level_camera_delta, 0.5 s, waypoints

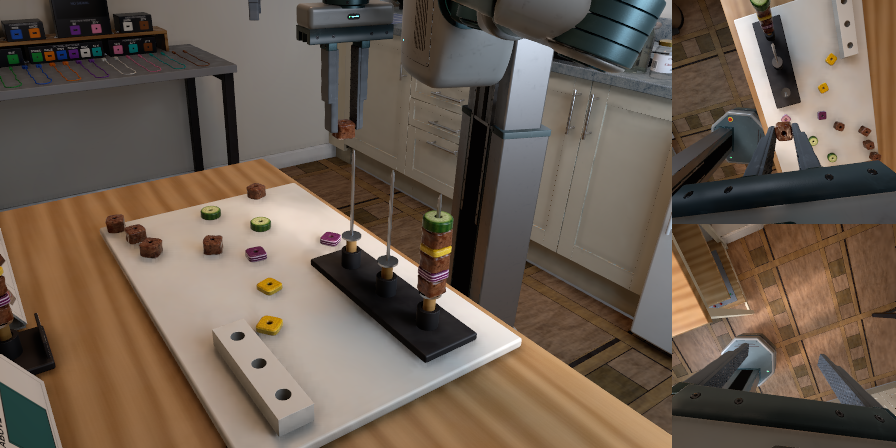R -214 203 1633, 0 100 0, -8 0 100, 128. L 14 256 835, 0 100 0, -90 0 -44, 30. Base. Camera 496, 1 46 89, 100 -1 0

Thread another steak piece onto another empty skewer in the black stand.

R501500500 L556485380500488499498 B500500500
